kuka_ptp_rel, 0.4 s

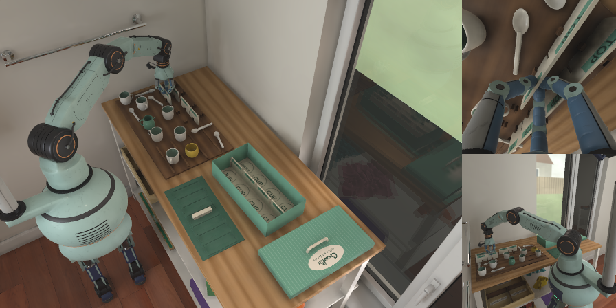R joints 56 62 51 8 65 29, 357 -558 69, 0 3 -100, 2 -100 -3, 3, tips 0 -12 146, 6 4 146, -7 5 146. Torso joints 281. Base. Camera -1138 -50 1274, 58 -34 -73, -51 -86 0

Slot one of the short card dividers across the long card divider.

PTP_REL {A1 0.20, A2 -1.80, A3 -0.04, A4 -0.11, A5 1.85, A6 0.08}
GRIP(0.0)
SET_thumb({thumb_x 0.0, thumb_y 2.1, thumb_z -0.8})
SET_index({index_x -2.4, index_y -1.1, index_z -1.9})
SET_middle({middle_x 2.5, middle_y -1.3, middle_z -1.5})
